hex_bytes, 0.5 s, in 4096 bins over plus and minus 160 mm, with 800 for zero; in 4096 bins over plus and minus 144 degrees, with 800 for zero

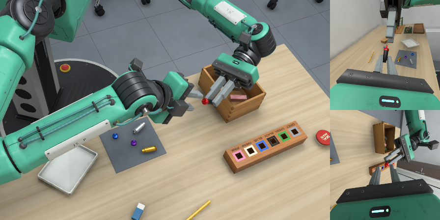R 137 767 531, 67 63 40, 46 -77 44, 28. L 196 804 565, -60 28 -75, -68 32 66, 13. Camera 976, 8 84 54, 100 -9 0

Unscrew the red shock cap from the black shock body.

7DE825887800800800BF68038037FF800800800FF6
